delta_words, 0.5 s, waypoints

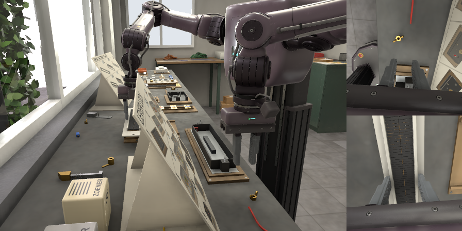R -152 302 976, 0 100 0, 99 0 12, 47. L 164 282 563, 0 100 0, -99 0 -10, 27. Base. Camera 1191, 0 30 96, 100 1 0

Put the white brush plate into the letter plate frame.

R right 126 up 21 away 25 cw 1 close 9 L up 1 away 1 ccw 1 B501501500
